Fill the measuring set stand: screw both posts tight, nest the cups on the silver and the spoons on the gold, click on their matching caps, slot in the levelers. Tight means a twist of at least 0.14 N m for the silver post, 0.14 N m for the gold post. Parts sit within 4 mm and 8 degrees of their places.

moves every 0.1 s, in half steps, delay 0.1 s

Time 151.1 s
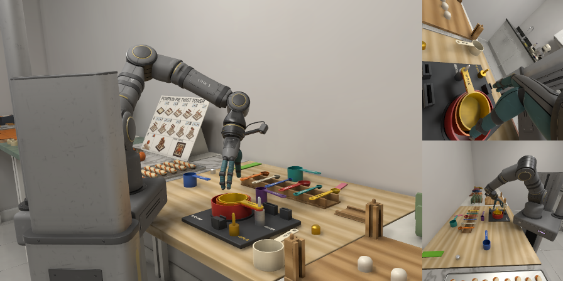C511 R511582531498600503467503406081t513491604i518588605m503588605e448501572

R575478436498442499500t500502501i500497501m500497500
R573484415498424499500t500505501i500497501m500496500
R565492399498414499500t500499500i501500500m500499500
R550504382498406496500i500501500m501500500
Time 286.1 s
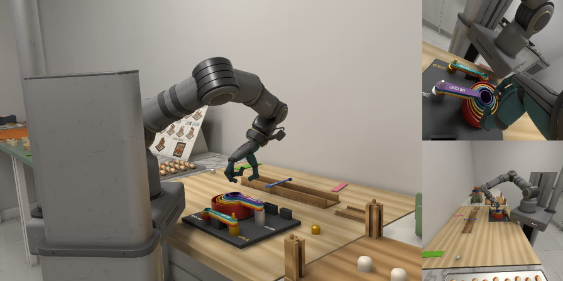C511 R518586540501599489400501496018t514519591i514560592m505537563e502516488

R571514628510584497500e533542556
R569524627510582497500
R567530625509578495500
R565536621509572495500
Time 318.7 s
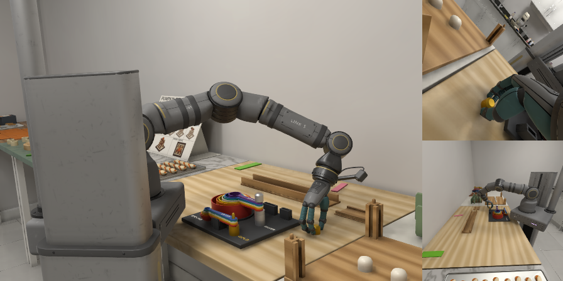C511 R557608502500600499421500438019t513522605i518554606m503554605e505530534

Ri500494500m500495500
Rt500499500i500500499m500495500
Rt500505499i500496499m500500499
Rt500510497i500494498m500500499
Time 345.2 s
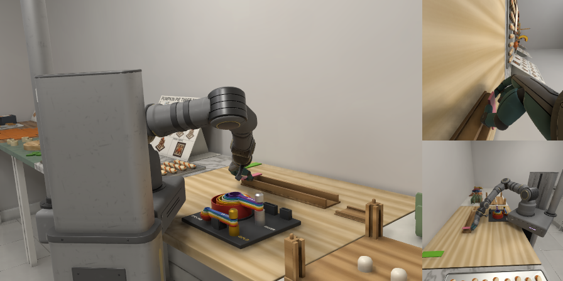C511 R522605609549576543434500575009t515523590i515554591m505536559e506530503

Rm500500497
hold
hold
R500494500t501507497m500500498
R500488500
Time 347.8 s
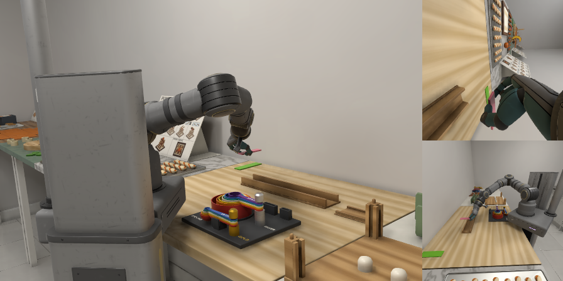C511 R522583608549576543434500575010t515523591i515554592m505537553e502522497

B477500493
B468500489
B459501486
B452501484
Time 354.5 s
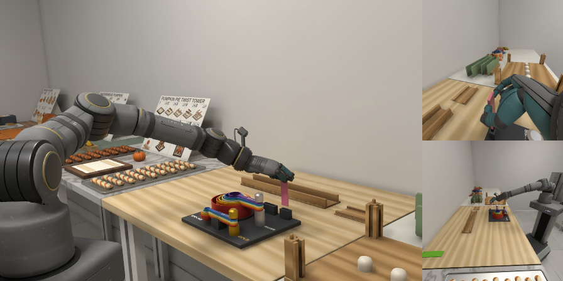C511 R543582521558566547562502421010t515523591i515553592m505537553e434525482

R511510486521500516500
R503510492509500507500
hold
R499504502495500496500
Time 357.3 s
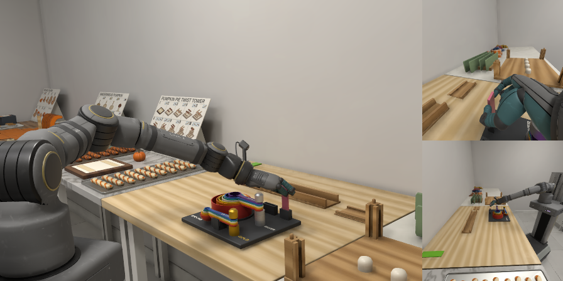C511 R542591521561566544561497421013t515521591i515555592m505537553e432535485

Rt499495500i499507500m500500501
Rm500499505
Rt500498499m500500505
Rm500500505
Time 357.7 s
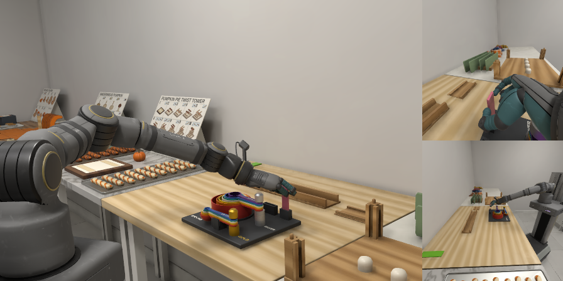C511 R542591521561566544561497421020t514516591i514561592m505537557e432535485

Rm500500505
R497492498
R492484494m500500503
R486472489
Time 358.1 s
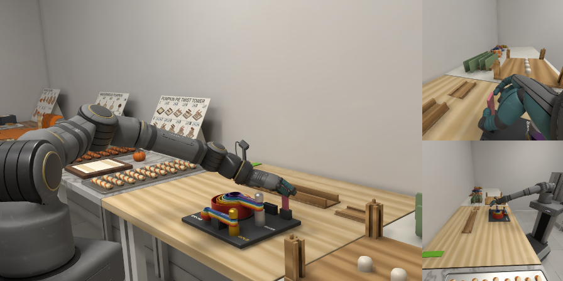C511 R542590521561566544561497421020t514517590i514562592m505537562e431534485

R484464485
R481460485
R483462487
R489474491
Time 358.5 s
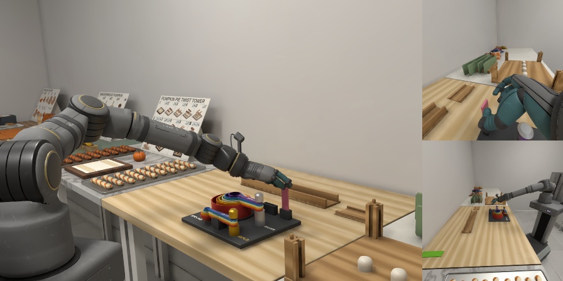C511 R538583518561565545561497421020t514517590i514562592m505537562e427528485

hold
hold
hold
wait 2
B502500501
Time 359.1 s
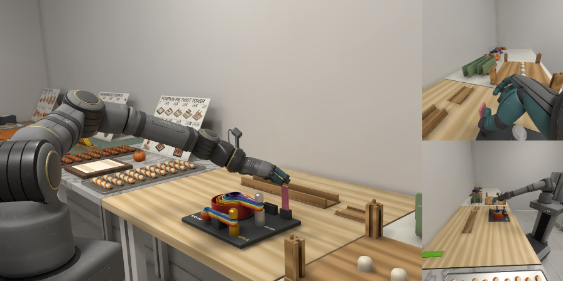C511 R538582518561566544561497421020t514517590i514562592m505537562e426526484

B508500503
B517500505
B527499508
B536499511
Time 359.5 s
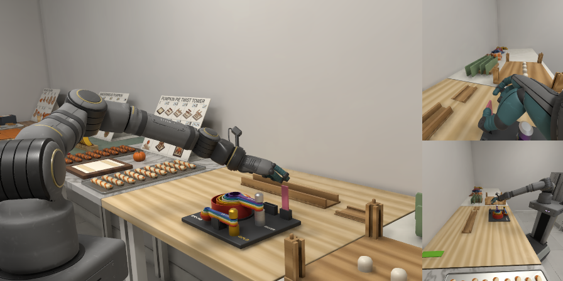C511 R539581525561565545562497422020t514517590i514562592m505537562e427526491

B543499514
B550499516
B556499517
B562499519
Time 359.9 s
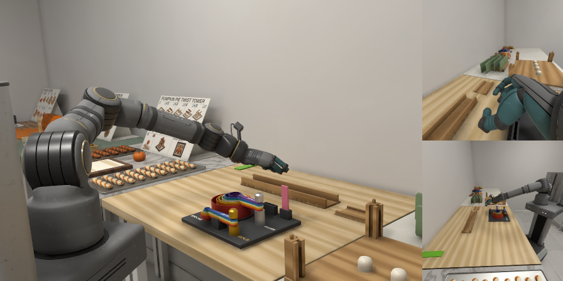C511 R542581550558565548566497425020t514517590i514562592m505537562e432526510

B566499521
B569499522
B570499522
B570499522
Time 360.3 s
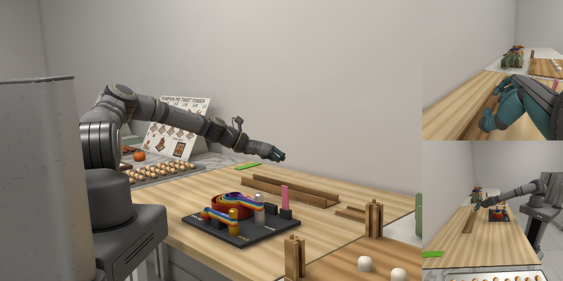C511 R544582586555566552570497429020t514517590i514562592m505537562e437526538

B569500522
B567500521
B564499520
B559499518
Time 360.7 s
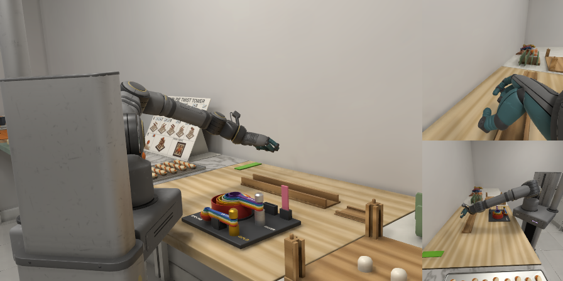C511 R543582620552566555575497434020t514517590i514562592m505537562e440526566

B553499516
B547499515
B539499513
B531499510
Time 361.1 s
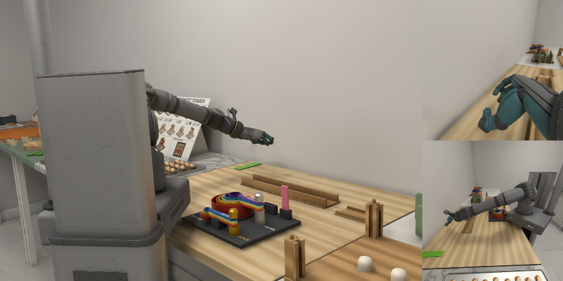C511 R542582645549566557578497437020t514517590i514562592m505537562e441526586

B522499507
B512500504
hold
hold
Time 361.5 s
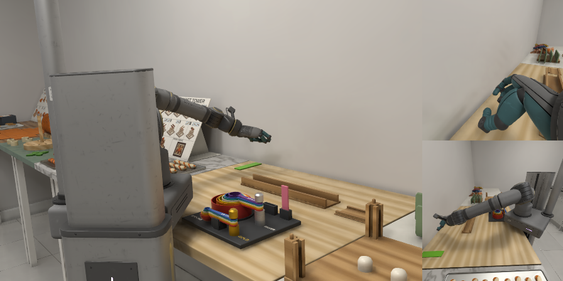C511 R541582652548566558579497438020t514517590i514562592m505537562e441526592

hold
hold
hold
hold
R498504509489476507500t499496500i499504499
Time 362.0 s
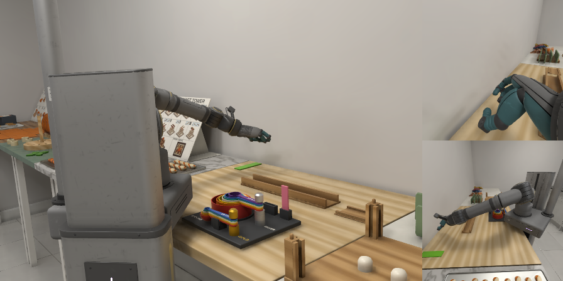C511 R541582652548566558579497438020t514517590i514562592m505537562e441526592

R498510519479450514500t498493500i499507499
R496514525467428517500
R495516526462416516500
R494514528457410513500t500499500
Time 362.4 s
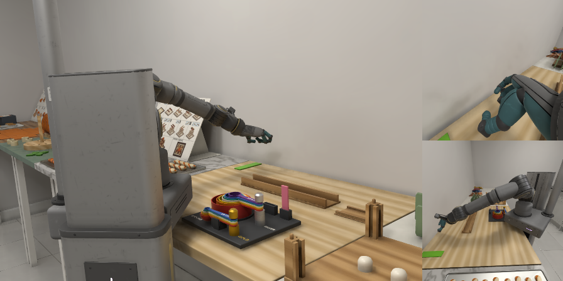C511 R540585655524577559594496466029t513511591i513568591m505537562e452514588

R494510531457408507500
R494508531456408499500
R494508531458410493500
R492508529460410487500
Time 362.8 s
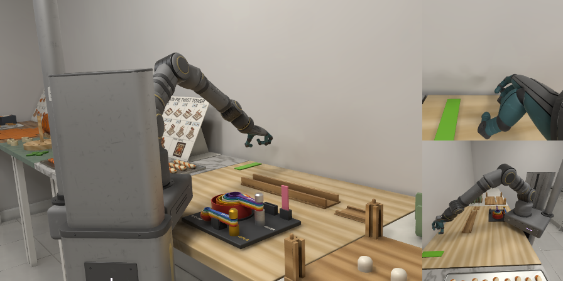C511 R537588660494592538597497523030t513510591i513569591m505537562e476508579

R491512528463410482500
R490514525466410476500
R490518525469410471500
R488520526473410466500
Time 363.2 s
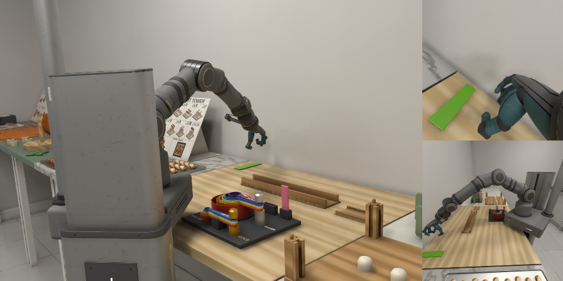C511 R535591664493599510569497572030t513510591i513569591m505537562e490517574

R486524525477410464500
R483526522483410459500
R484528521489410459500
R484530521497412458500
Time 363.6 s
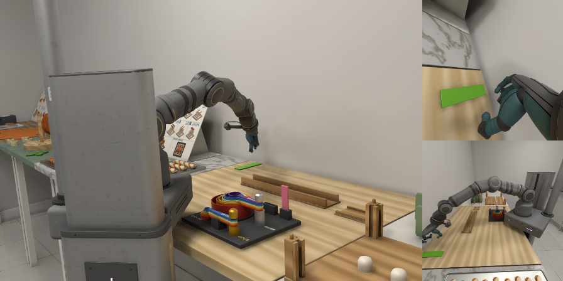C511 R533595668515599498518499598030t513510591i513569591m505537562e494526574

R481534521503412457500
R481538521510414457500
R484538521513418460500
R488534519513432470500
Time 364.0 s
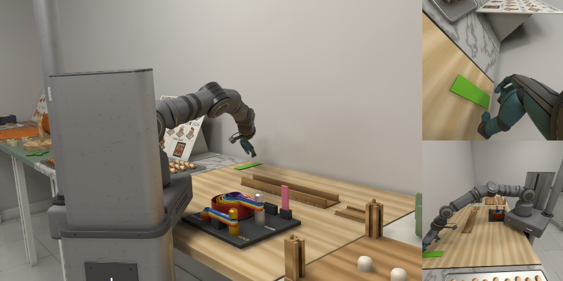C511 R531602673538591516463499593030t513510591i513569591m505537562e499536572

R492528514512450479500
R494518508507472488500
R498508503505488494500
hold
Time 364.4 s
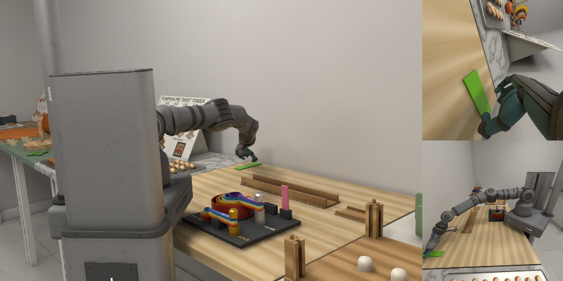C511 R529606676542584533438500579030t513510591i513569591m505537562e500544571

hold
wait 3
R499498502
hold
hold
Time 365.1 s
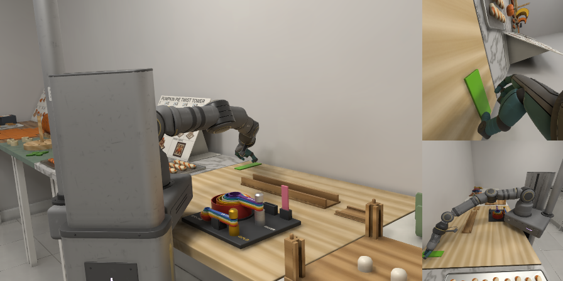C511 R529606676543584534438500578030t513510591i513569591m505537562e500544571

hold
R499510502
R499522504
R499528504
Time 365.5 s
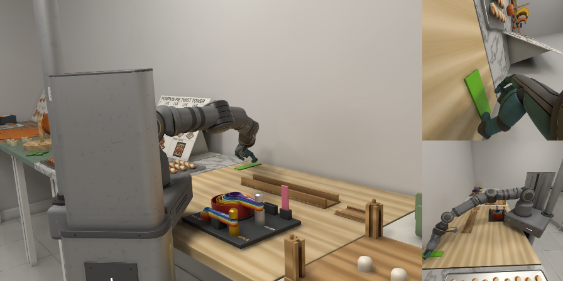C511 R529608676543584534438500578030t513510591i513569591m505537562e499546572

R499528502
R500522500498500499500
R501516498
hold
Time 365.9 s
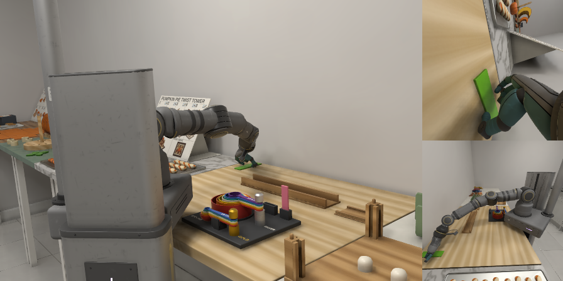C511 R529611677543584534438500578030t512511590i513569591m505537562e498548573

Ri500500501
Rt501505500i500495501
hold
hold
Ri501495501
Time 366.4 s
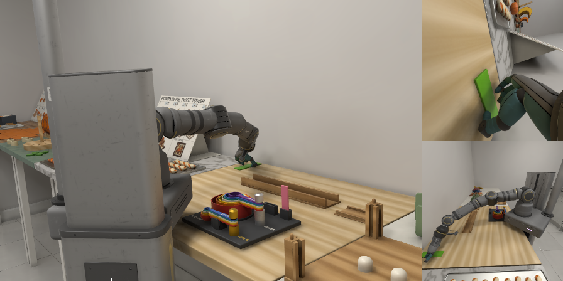C511 R529611677543584534438500578026t512514590i513568591m505537562e498548573

Rt501502500
hold
Rt501502500i501495500
hold
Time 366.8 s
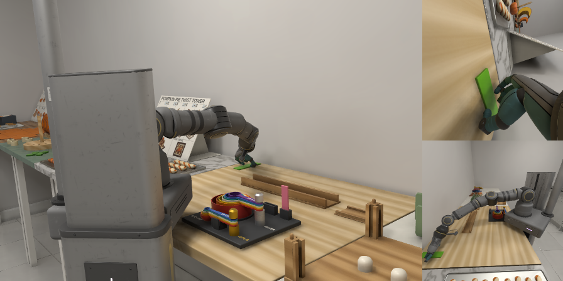C511 R529611677543584534438500578023t513516590i513567591m505537562e498548573

hold
Rt500496500i500495500
hold
hold
R501500498i500496501
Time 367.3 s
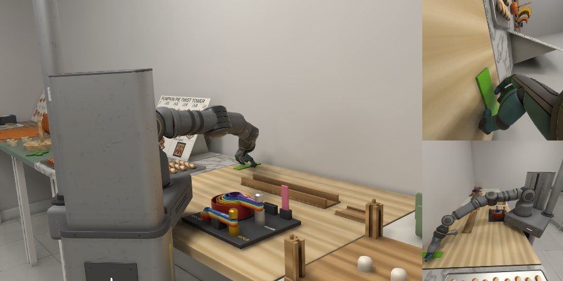C511 R529611677543584534438500579023t513514590i513564591m505537562e498549573

R501490498i500496501
R501474498i500496501
R500458500500500500500t500499500i500495500
R500452500i501495500
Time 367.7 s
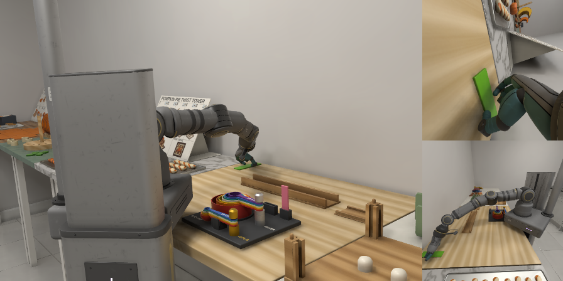C511 R529609677543584534438500578023t513513590i514559592m505537562e499545572

R500454500i501495500
R500468500t500499500i501495500
Ri500495500
Ri500495500
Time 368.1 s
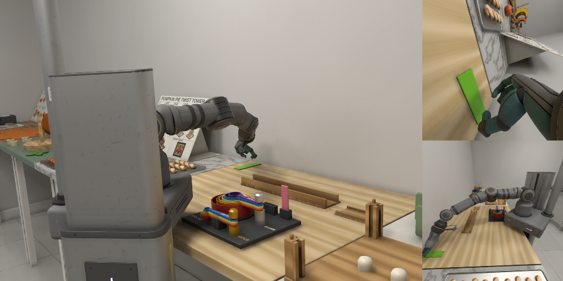C511 R529601677543584534438500578021t513512590i515553592m505537562e500541571

Ri500495500
Ri501495500
Ri501495500
Ri501495499
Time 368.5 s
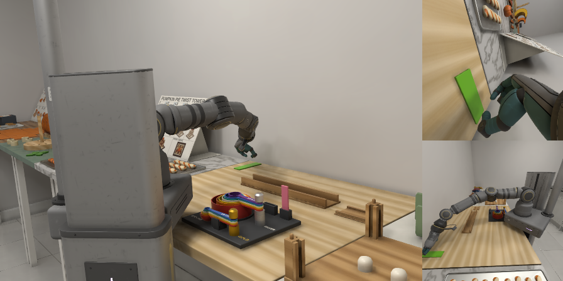C511 R529601677543584534438500578018t513512590i516548592m505537562e500541571

Rt500501500i500499499
Rt500509499i501493496m500500499
Rt501516497i502488492m500500497
Rt502519495i503485489
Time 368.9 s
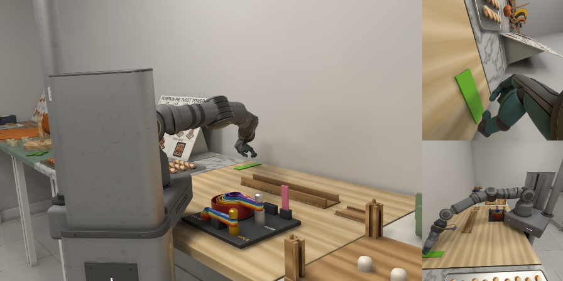C511 R529601677543584534438500578010t513516590i516542590m505537562e500541571

Rt501498501i499503504m500500501 B493500500
Rt501498502i498507506 B481501500
Rt501502502 B466501500
Rt501503501m500500501 B454501501
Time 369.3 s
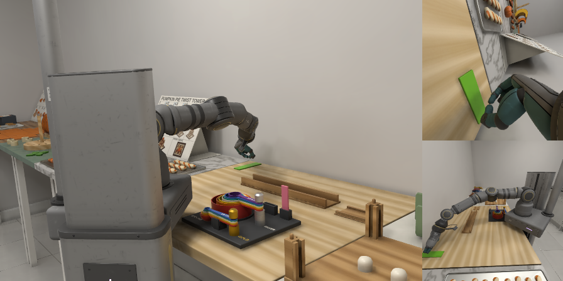C511 R528602672543584533438500578004t514522590i516540590m505537562e499541564

Rt501504500 B445502501
Rt500504500 B441502501
Rt500505500 B441502501
Rt500506500 B444502501
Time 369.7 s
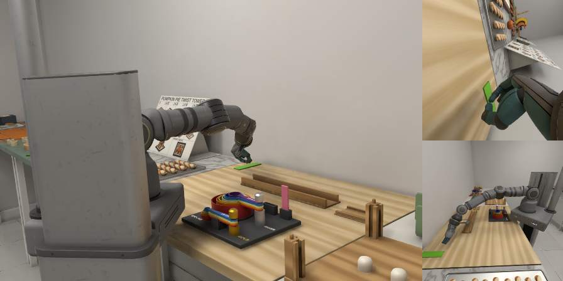C511 R523601648543584534438500578000t515527591i516542591m505537562e494541540

Rt500506500 B452502500
Rt500506499 B464501500
Rt500505499 B478500500
Rt501506496i501494497m500500499
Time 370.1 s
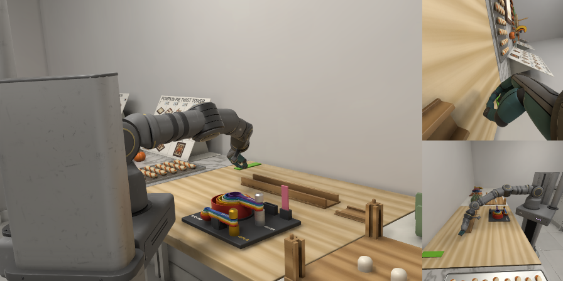C511 R520601630543584534438500578000t515533591i516543591m505537562e491541524

Rt502512492i503488492m500500497
Rt503518487i504483487
Ri504484487m500500497
Rm500500497
